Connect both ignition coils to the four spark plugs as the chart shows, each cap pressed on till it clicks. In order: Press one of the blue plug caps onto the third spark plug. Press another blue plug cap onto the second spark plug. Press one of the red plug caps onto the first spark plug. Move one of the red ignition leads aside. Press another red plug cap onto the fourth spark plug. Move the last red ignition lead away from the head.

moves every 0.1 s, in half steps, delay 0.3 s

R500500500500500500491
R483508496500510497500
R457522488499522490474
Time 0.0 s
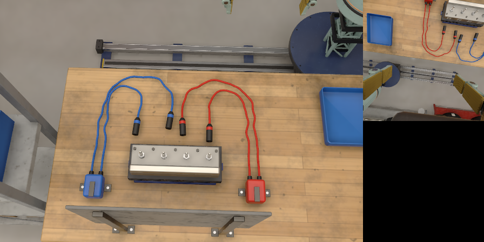C569 R553700405500600500400500503176e644582473

R427538479498536483500
R411548475498546480500
R407550474497552479483
R405554472497552479500
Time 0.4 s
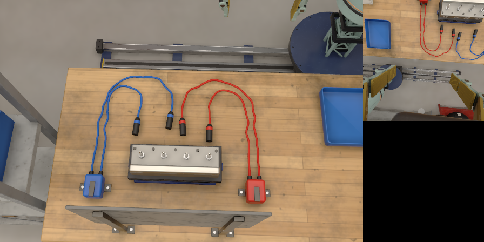C569 R548703404504600500401504513152e639585472

R407554474497552479473
R409552474497554479500
R412552474495556480500
R414554473494556478480
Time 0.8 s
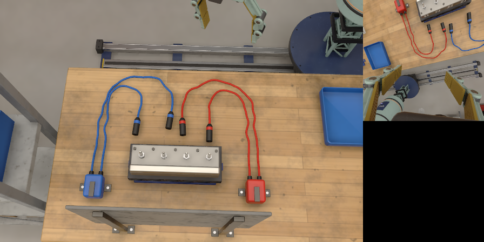C569 R529712398519598495414519548130e615604464

R416554473494558478500
R419554473494558478500
R422552473494560476480
R419554470493562474500
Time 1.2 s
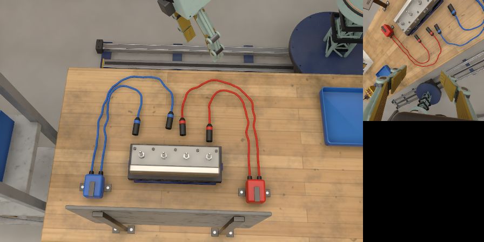C569 R511722393530594485443530576098e593629461

R419558470493566474468
R421558469493572471500
R420560467492578470475
R421566466490580468500
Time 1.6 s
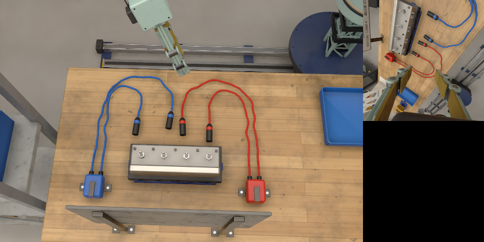C569 R497731388535589472480536591074e575657461

R427558466490580468500
R431558468492582470500
R437558468493582471500
R446552470494582473500
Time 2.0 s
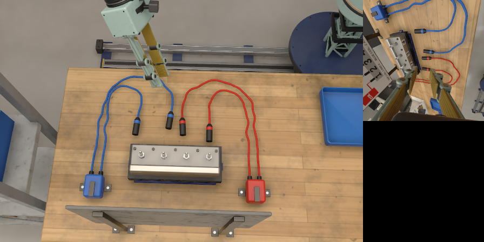C569 R480745381532580450542535584040e564682465

R449552473497584473500
R462550475497584473500
R469546477499582474500
R478542482500570479500
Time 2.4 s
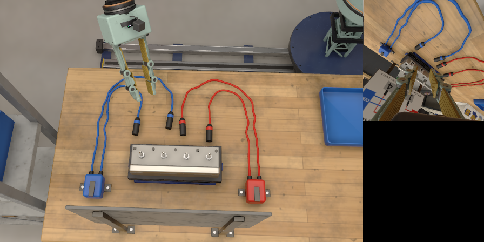C569 R469757375518573434586521546040e563678470

R487534485502554485500
R492528488502532493500
R496522490
R497516494
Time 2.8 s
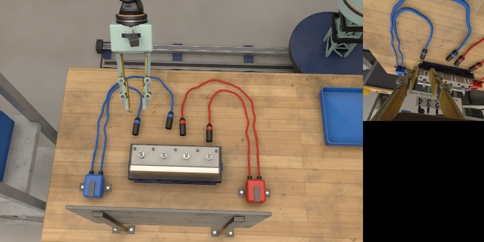C569 R463766370497570428600501498040e568665470

hold
hold
R499520493
R498542486
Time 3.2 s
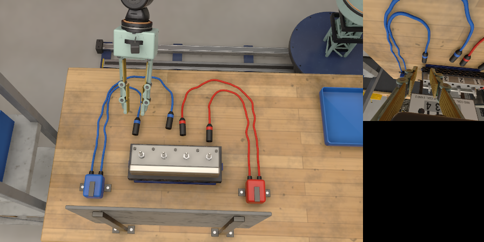C569 R462770368492570429599500488040e569663468

R498562480
R498564480500500500500
R495554483
R495544483
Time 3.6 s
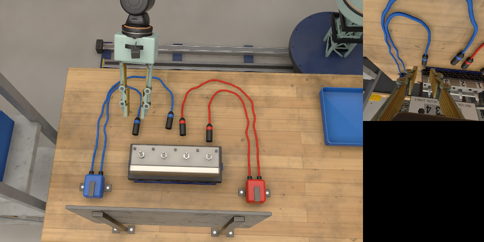C569 R462776366492571430599500489040e569665467

R498528489
R500518492
R499510496
R500504497
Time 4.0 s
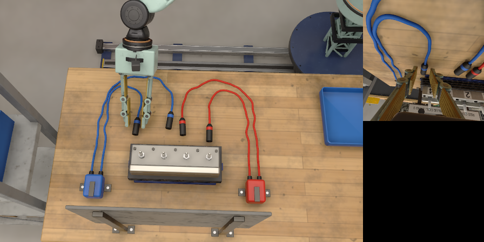C569 R461785363493571430599499489040e566675464

hold
hold
hold
R500504497500500500490
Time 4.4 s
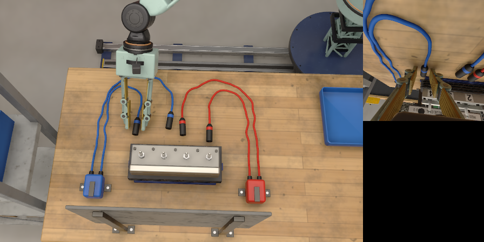C569 R461788362492571430599500489040e566677463

R500504497500500500490
R500504497500500500490
R500504500500500500466
hold
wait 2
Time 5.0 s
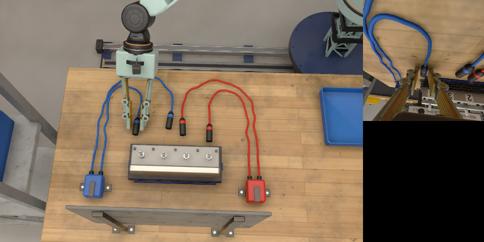C569 R461788362492571430599500489030e566677463

hold
hold
hold
R501480501
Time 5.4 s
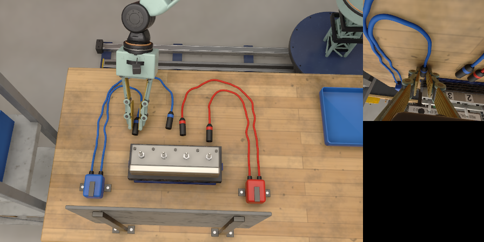C569 R461788362492570429599500489020e566677463

R504458502503496503500
R508436503506480519500
R513436502512460537500
R516438499514448549500
R520438498516444553500
R523442496514444555500
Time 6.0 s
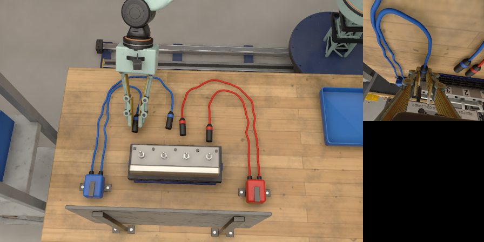C569 R462782363492571430600503491020e568671463

R527446494514444555500
R527450492517444555500
R530452489517442555500
R530456486517442555500
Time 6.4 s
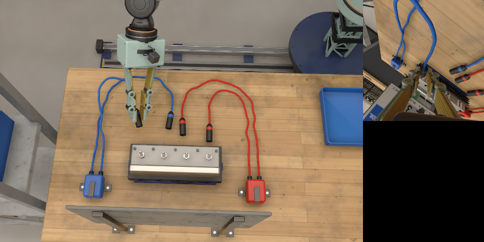C569 R466768362490574433585541533020e573659463

R532462485517444555500
R532466482517444555500
R534468478515444556500
R533472473516442553500
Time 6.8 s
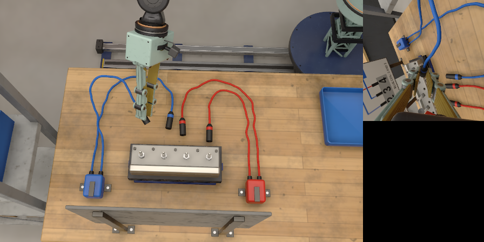C569 R472758360486576436543562566020e581646461

R531478472516444553500
R527484470516444553500
R526488466513446553500
R523492466513448550500
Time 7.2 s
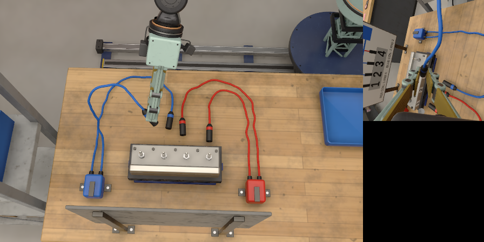C569 R479752355481576438487561578020e588636458

R522498462511448552500
R518502457511448552500
R514506455511448552500
R511510455511458542500
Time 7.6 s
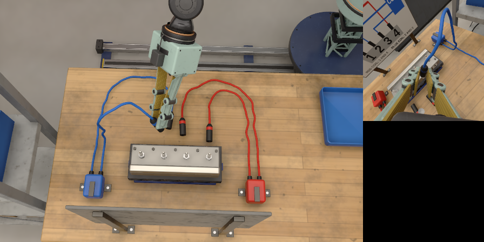C569 R484749349477575438438538569020e594631455

R508514455506474527500
R502514460501488513500
R500512473500496506500
R499504484499498501500
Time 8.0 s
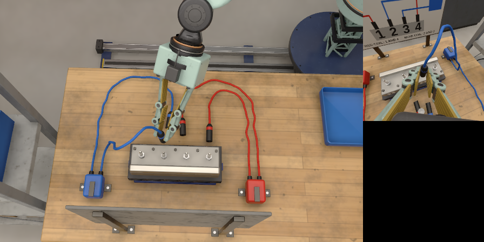C569 R487750340474572435410506543020e596632450

R502500493
hold
hold
hold
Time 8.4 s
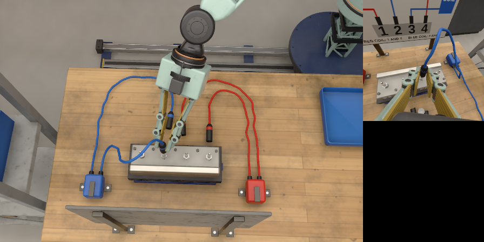C569 R487753334473571435407500538020e596636447

R499504499
R499510499
R499518499
R500522500
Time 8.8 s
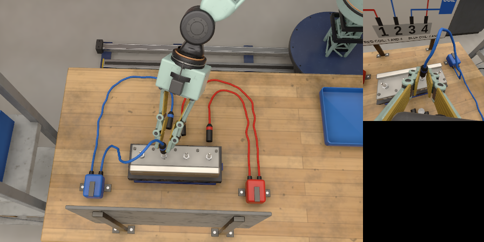C569 R487753333474571434407500538020e596636447

R500526500
R500528500
R500528500
R500528500
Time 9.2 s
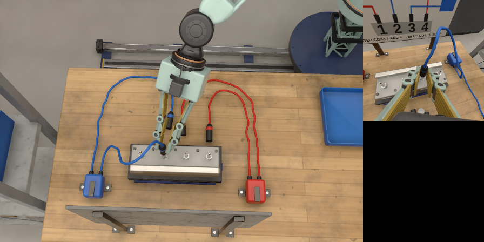C569 R487756333474571434407500538020e595638446

R501530501
R501532501
R501530501
R501530501
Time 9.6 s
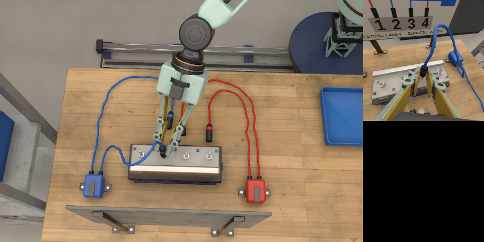C569 R487761333473570434407500538020e593640445

R500522503
R500520503
R500510503
R501502501
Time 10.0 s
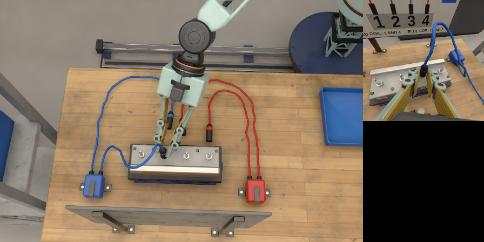C569 R487763333473569433407500537020e593642445

R501500501
hold
hold
R500500500
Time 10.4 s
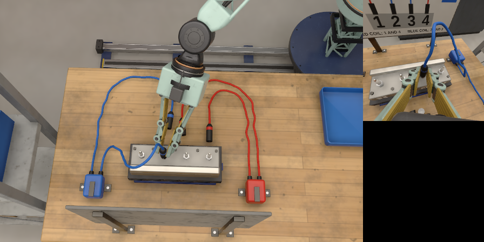C569 R487763333473570434407500537020e593642445

hold
R500500500
hold
R500500500501500499514
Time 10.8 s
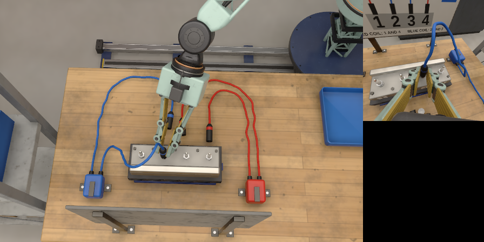C569 R487763333474571434407501537020e593642445

hold
R500500500
hold
hold
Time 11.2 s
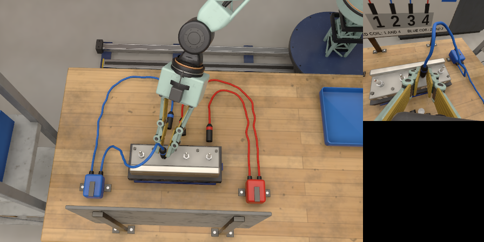C569 R487763333474571434407501538020e593642445

hold
R502492509
R511474528
R517456546497506494500
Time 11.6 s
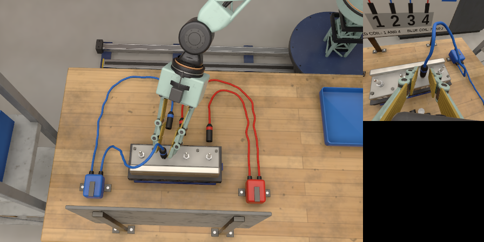C569 R487763333474571434407500538034e593642445

R517450549494520478500
R515462543491536463500
R509474537488546451500
R508482536487552447500
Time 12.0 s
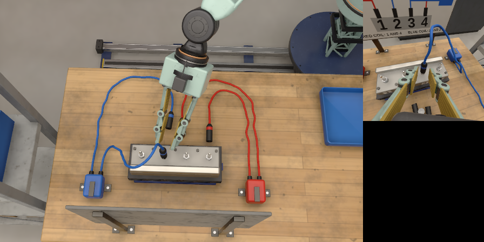C569 R490757339473570434409503541034e595635448

R505490539486554445500
R505494541486554445500
R503496545485556444500
R502500547485556444500
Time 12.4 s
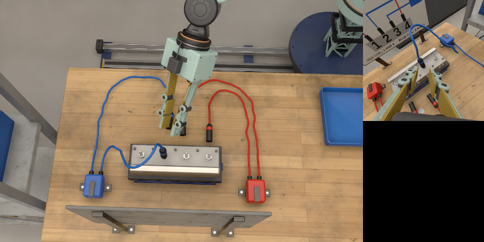C569 R492752347475573436434536566034e598628453

R502506547485554444500
R502508547486554445500
R499512547487554444500
R500514545485554444500
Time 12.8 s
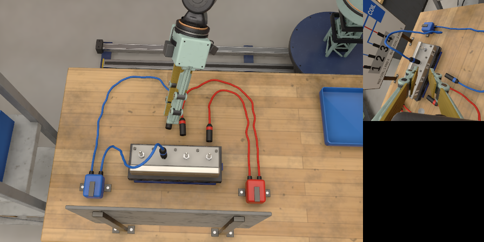C569 R492751356478574437484561577034e597625458

R498518542485554444500
R499522541485554444500
R500524535486556445500
R500526533486556445500
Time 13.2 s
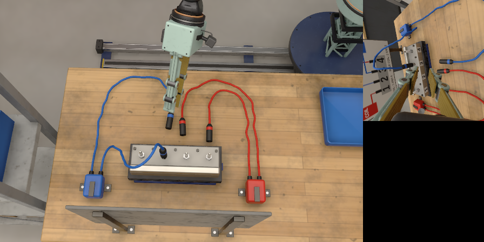C569 R493754366482575436540565565034e595624464

R497528527484556447500
R496532522483554445500
R496532514483554445500
R495532510486552448500
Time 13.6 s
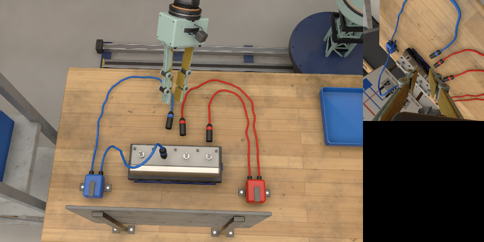C569 R492759373485574434583546533034e591626468

R498530504488546457500
R499526499492534467500
R499522496495518483500
R497520494
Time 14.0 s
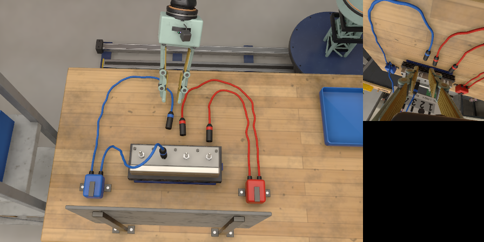C569 R492766376487572431599511493034e587630470

R499514496
hold
hold
R498520491500498500500
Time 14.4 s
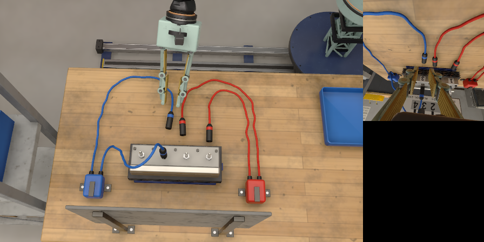C569 R491770375487571431598500481034e585633470

R494542481500496500500
R492562473
R492562473499498501500
R493554477499498501500
